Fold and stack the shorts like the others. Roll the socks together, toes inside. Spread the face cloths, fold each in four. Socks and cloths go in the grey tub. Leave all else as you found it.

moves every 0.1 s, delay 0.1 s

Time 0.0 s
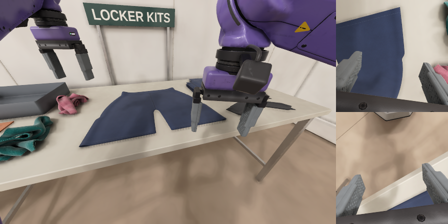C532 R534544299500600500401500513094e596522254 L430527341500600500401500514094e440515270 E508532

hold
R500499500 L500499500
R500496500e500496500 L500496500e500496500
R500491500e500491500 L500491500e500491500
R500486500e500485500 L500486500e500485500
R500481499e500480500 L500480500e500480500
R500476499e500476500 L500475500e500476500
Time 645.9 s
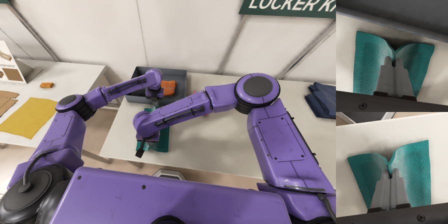C557 R479640295492600501401492507004e562557300 L483640356493600502600507494004e417587309 E507557

R466460495500503506500e486485495 L473460495499503507500e485475497
R465463496500503506500e484487495 L472462495499503507500
R468468496501503506500e485489495 L474468496500503507500
R473475497501503506500 L478475496500503506500
R482485497501502505500 L486484497
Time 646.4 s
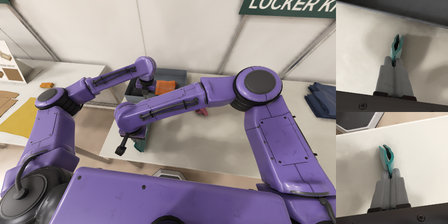C557 R467627293486599502402486510004e556551298 L473627354485599502598515490004e411578308 E507557

hold
hold
R500499500
L500501500500501501500
L500500500
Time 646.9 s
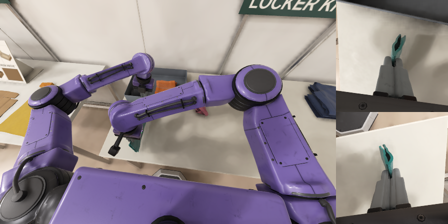C557 R465626293483599503402483511004e555551298 L471625354483599502598517489004e410576307 E507557

hold
hold
hold
hold
hold
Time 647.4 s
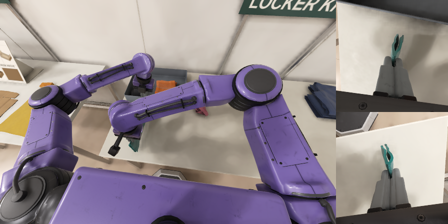C557 R465626293483599503402483511004e555551298 L471625354483599502598517488004e410576307 E507557

hold
hold
hold
hold
hold
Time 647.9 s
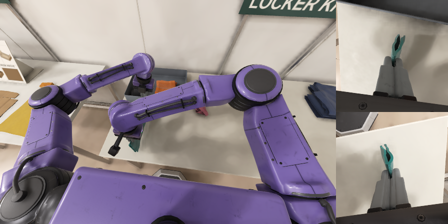C557 R465626293483599503402483511004e555551298 L471625354483599502598517488004e410576307 E507557

hold
hold
hold
hold
hold
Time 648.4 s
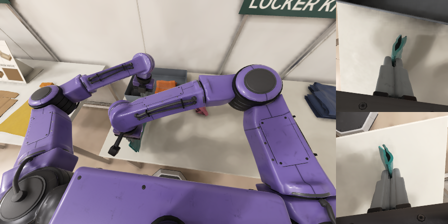C557 R465626293483599503402483511004e555551298 L471625354483599502598517488004e410576307 E507557

hold
hold
hold
hold
hold
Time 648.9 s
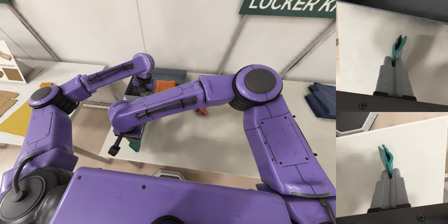C557 R465626293483599503402483511004e555551298 L471625354483599502598517488004e410576307 E507557

hold
hold
hold
R502503500500500503500 L502503500500500503500
R504507500500500504500 L504507499501500504500
R508512499500500506500 L507512499501500506500
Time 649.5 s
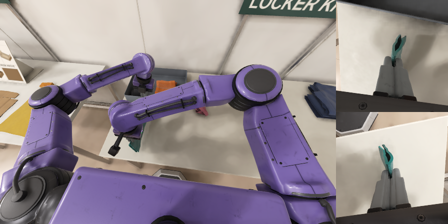C557 R465626293482598503402482511004e557551298 L472626354482598502598518489004e412576308 E507557

R510514499500500506500 L510514499501500506500
R512517498500500507500e520511505 L512517499501500507500
R514518498501500507500e523513505 L514518498501500507500
R518520498501500508500e528515505 L518520497501500507500
R522521497501500508500e532515504 L522521497501500508500
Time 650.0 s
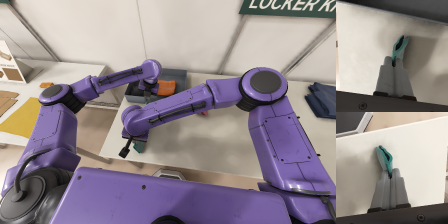C557 R469632292474596503404473511004e565556300 L476632353473596503596527489004e418578311 E507557

R525522497501500508500e533514502 L525522497501501508500
R527524496501500508500e536517501 L527523497501501508500
R528525496501500507500 L528524497501500507500
R528525496500500506500 L527525497501500506500
R527526496500500505500 L527527496501500505500e533515503
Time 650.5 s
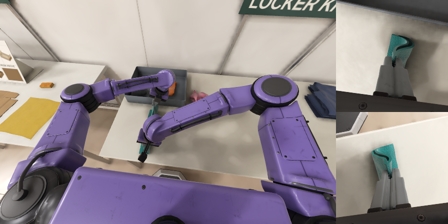C557 R480642291464593505408463510004e579562301 L486642352463593504592537489004e433581315 E507557

R527527497500500504500 L527527496501500504500e532517501
R526527497500500504500 L527526496501500503500e533518500
R526525497501500503500 L526525497501500503500
R526524497 L526524497
R526524496 L526524496
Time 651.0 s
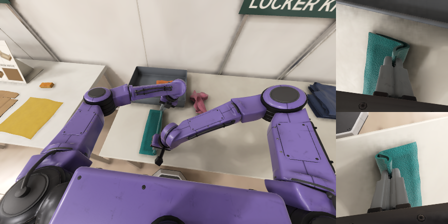C557 R491653290459591505410458510004e590569299 L497652351458591504590542490004e446588315 E507557

R525523497500500501500 L525523497
R524522496 L524522496
R521518497 L520518498
R516514498 L516514497e517511494
R509508498 L509508499
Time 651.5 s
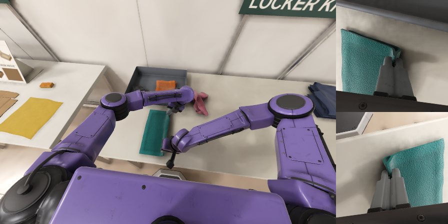C557 R500662289458591505410457510004e598574295 L507661350458590504590543490004e457592313 E507557

R504504499
L501501500
hold
hold
hold
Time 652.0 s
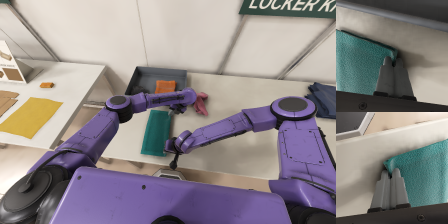C557 R502663289458590505410457510004e599575295 L509663349458591505590542490004e458593312 E507557

R501500501500500500510 L500500500500500500510
R501500500500500500506 L501500500500500500506
R502500500 L502500500
R503499500500500500506 L503499500500500500506
R504499500 L504498500
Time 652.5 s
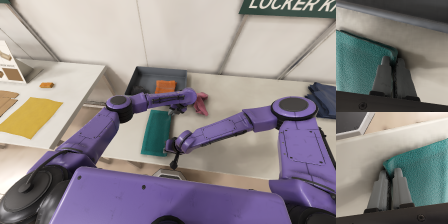C557 R503663289458590505410457510016e600574295 L509663349458591505590542490016e459593312 E507557

R505498499500500499500 L505498499
R506498499500500498500e504499498 L507498499500500498500
R509497499500500496505 L509497499500500496504
R511496498499500495500 L511496499500500495500
R512494498499500494503 L512494499499500494504
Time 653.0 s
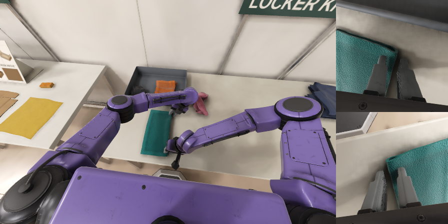C557 R506662288461592504408461510024e601573294 L513661349461592505592539490024e460593312 E507557

R511492498499499493500 L510492498499499493500
R509489500500497492506 L506489499499497492506
R507481501500495491500 L498483499500495491500
R505473501500492489506 L491476499500493490506e468492506
R503467502499491488500 L484470499500491489500e459490506
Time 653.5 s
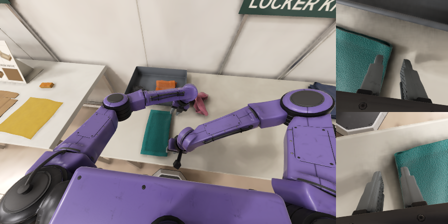C557 R509656288471596503405471506036e598563295 L514656349471596503596529494036e454590314 E507557

R502466502499490488505 L480468498499490488505e455491504
R501471503499490489500 L478473498499489489500
R501479504500489490503 L478479498499489490503
R501487505501488493500 L478487497499488493500
R501493506502487495503 L478492497499486495503
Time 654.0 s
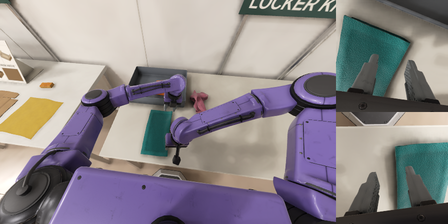C557 R510645290486599500402486489047e593552295 L505646348487599499599513510047e437587314 E507557

R501496507502486497500e499501501 L476495495499485497500
R502497508502485498504e501505501 L474496495500485497504
R501497509502485498500 L472496494500486497500
R501497510503485498503 L472496494500486497503e468499491
R501498510503486498500 L471497493499485497500
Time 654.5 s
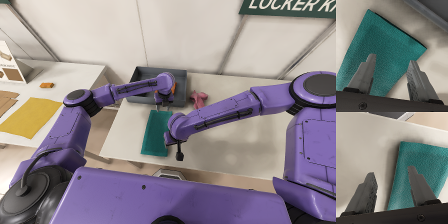C557 R511644293489599500405490471054e592553295 L495644346492600497595509529054e423586312 E507557

R501498511503486498503 L471497492499485497503
R502498511502486498500 L471497492499485497500
R501498511502486498503 L472497492500485498503
R501499511502486498500 L472498492500485498500
R501499510502485498503e501505501 L474498493500485497503e473499484
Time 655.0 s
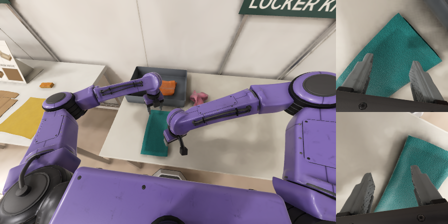C557 R511643298492600502414494450063e592553295 L482643342497600496586505550063e411584307 E507557

R501499510503485498500e501506501 L475499493499486497500e475499484
R501499509503485498504 L477499494499486497504e476500484
R501499509503486498500 L479499494499486497500e479499485
R501500507502486498503 L482499495500485497503
R501500506502486498500 L485499495500485497500
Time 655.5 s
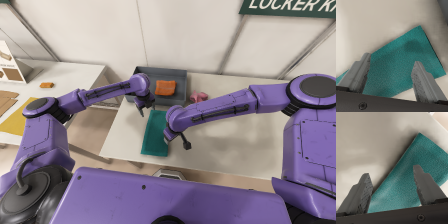C557 R512643302494600504425498434070e592555296 L474643340502600495576501566070e401584300 E507557

R501500505502486498500 L488500496500486498500
R501499503502490499500 L493500498499490498500
L497500499
hold
hold
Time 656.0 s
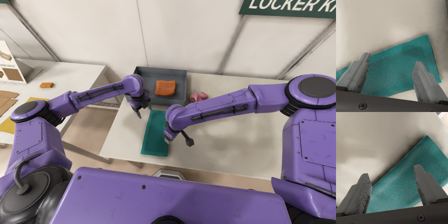C557 R512643303495600505434500425070e592556296 L471643339506600495566500575070e397583297 E507557

R498502504500496500500 L502502496500496500500
R495504508500491501503 L503504492500491499503
R493506512501487501500 L505506487500487499500
R492508514501486502500e498517504 L506507485499485499505
R491509516501486502500 L507509483499486499500
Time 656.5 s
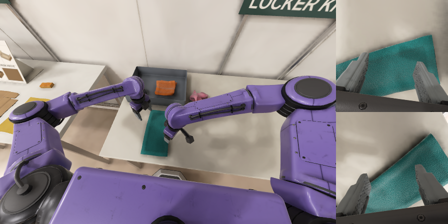C557 R510645306493600505443500418073e591558297 L472644336507600496557500582075e396583296 E507557

R490510517501485502503 L507510482499485498500e496505495
R490511518501485502500 L507512481499486498500e495507494
R490512518501485501500 L507512481499485498503e497508495
R490512518501486502500 L507512482499486499500
R490513517501486502504 L507513483499486499500
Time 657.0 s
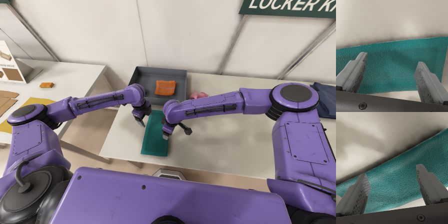C557 R506649313490599504462500408076e589566299 L475649328510599496538500592078e395585294 E507557

R491514515501486502500 L507513484500486498500
R493514513501486502500 L506514486500486498503
R494513511501486501500 L504514488500485498500
R496513508501486501500 L503513491499486499500
R497513505501489501500 L502513494499489499500
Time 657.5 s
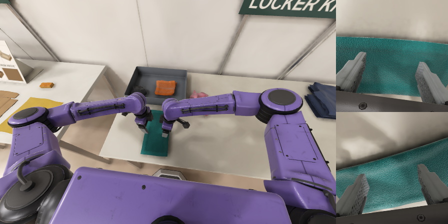C557 R503655319487599502481500402080e587572300 L477654323513599498518499598081e394587293 E507557

R499514503501492501503e499513500 L502513497499492499500
R500515501e501515499 L501515499
R500516501e500513499 L500516500e501509498
R500516500 L500516500
R500516500 L500516500
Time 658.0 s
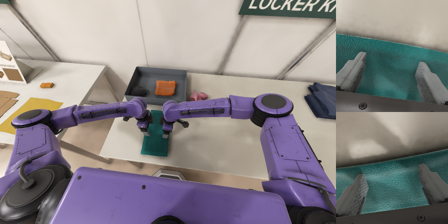C557 R502661319486599502489500401083e586577300 L478661322514599498511500599081e394590292 E507557

R500513500 L500513500
R500510500500500500497 L500510500
L500506500
hold
R500502499500500500496
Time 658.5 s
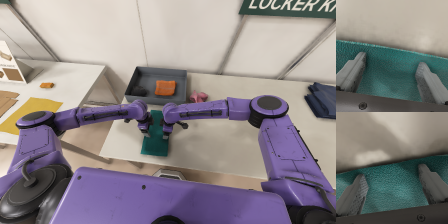C557 R502664320486599502489500401083e585579300 L478664322514599498512500599081e394591293 E507557

R500503500500500500509
R500502500
R500502500
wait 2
R500502500500500500492 L500502500500500500493
hold
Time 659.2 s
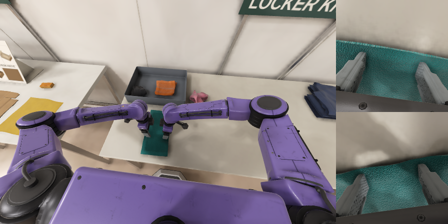C557 R502665320486599502489500401075e585579300 L478664322514599499512500599074e394591293 E507557

hold
hold
R500502500500500500493 L500502500500500500493
hold
hold
hold
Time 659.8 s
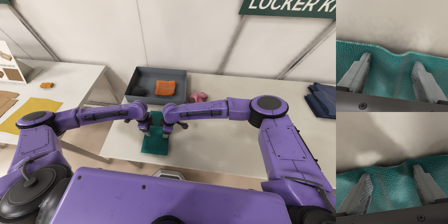C557 R502665320486599502489501401067e585579300 L478664322514599499512500599067e394591293 E507557

R500502500500500500493 L500502500499500500493
hold
hold
hold
R500502500500500500493 L500502500500500500493
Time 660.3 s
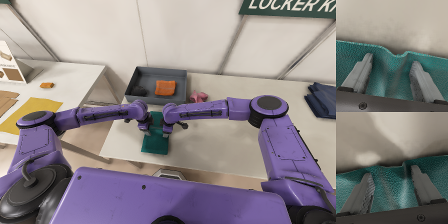C557 R502665320486599502489501401061e585579300 L478664322513599498512500599061e395591293 E507557

hold
R500502500500500500493 L500502500500500500493
hold
R501502500500500500493 L500502500500500500493
hold
